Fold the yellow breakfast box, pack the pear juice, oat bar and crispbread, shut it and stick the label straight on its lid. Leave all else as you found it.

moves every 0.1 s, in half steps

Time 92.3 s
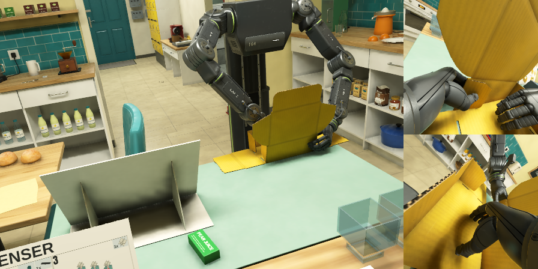C523 R558658559502599490599499515066t512500604i517579605m503579605r489580602l477579590e490554562 L590651551408537485482493598001t516466602i517452605m504453605r490454600l477452591e652595638

R477408516501504496500t501521500i500486500m500491500 Lt503468478i499526485m500512493r500502500
R462386537503514491500t500502500i500498500m500498500r500499500 L501500506t501471480i499529484
R437382554505530485500t500498500i500502500m500499500r500499500 L501500508t500474484i499527485m501511494
R416396554506544479500m500502500 L498500513t498480490i499523489m502508496
R401426538508554474500 L497500515t498481491m502507496
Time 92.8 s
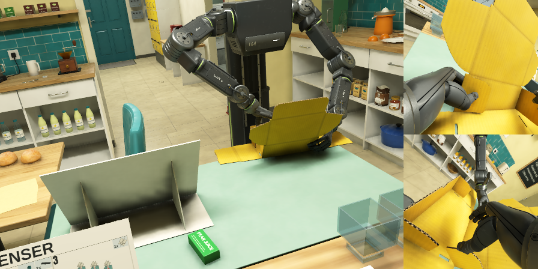C523 R550637565508599491600492504056t513506605i517574605m503574605r489576602l477574592e468546570 L590652552408538486482493598000t517464601i518450606m504454605r490456600l477452591e652596638

R396458519509560472500 L495498515i499522489
R405482501508556474500 L496500513t497480489
R417494491506550477500 L498500511
R431500488504542479500 L498500511
R439502489505538481500 L498500511
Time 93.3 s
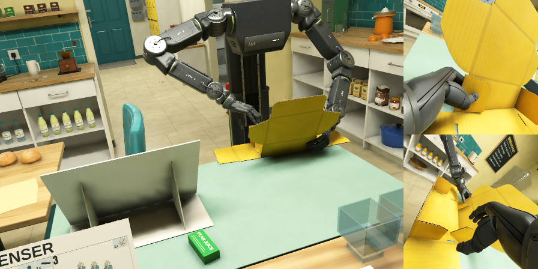C523 R534631566522597491592476468057t513505605i517574605m503575605r489575602l477574592e446551596 L590652554409538486482493598000t517465601i516451606m505454605r490456600l477452591e652596640

R445502490503534483500 L498500511t498478488i500523488m499509495r500501500
R452502490503530483500 L500500510t497480490i500522489m499508495
R456502492501528486500 L499500508
R456502494501530484500 L499500508
R448506495499534482500 Lt497479489r500501500
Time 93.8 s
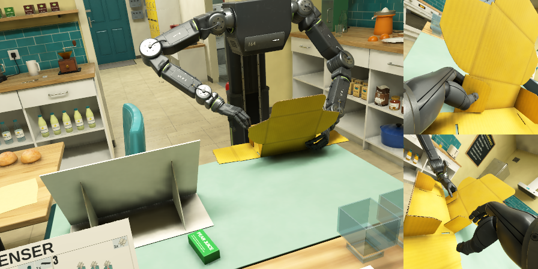C523 R525632564532594488580467449057t513505605i517574605m503575605r489575602l477574592e440555611 L589652555409538485482493598000t517465602i517451606m502455604r490457601l477452591e653596641

R437510499498540478500 Lt497477487i499523488m502508496
R423524504491548475500 L500500502t498473483i499526485m502510494r500502499
R411546514483554473500 L502500498t499469480i498528484m501511494r501503499
R404572521472556470500e592636719 Lt499470480
R407598525464554472500e635646695 L502500498t497476486i499525487m501509495r500502500
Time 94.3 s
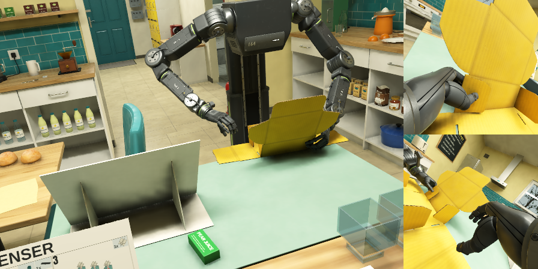C523 R511637563542586471554450432057t513505605i517574605m503575605r489575602l477574592e443571642 L589652555409538486482493598000t517465602i518451606m501456604r490458601l477452591e653596641

R424622518461544475500e658648634 Lt495480490i499522489m503506496r499500500
R448642503462532479500 Lr500501500
R475628494469522485500 Lt495480490
R495586493480512491500
Rt498492500 Lt494479489i500524488m501507496r500502499
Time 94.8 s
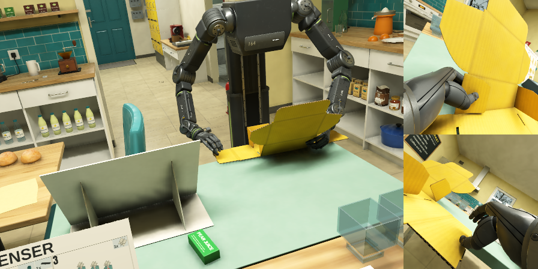C523 R499658564544570443531429437040t515522603i517574605m503575605r489575602l477574592e469595656 L590651555408537485482493598000t518464602i516450606m503456603r490459601l477452591e653595641

R507528493t497479501 Lt494476486i500527486m501508496r500502499
Rt497472502 Lt494472483i499529484m501508496r500502499
Rt497467501 Lt494471481i499530483r500502499
Rt497462500 Lm500508495
Rt497458499
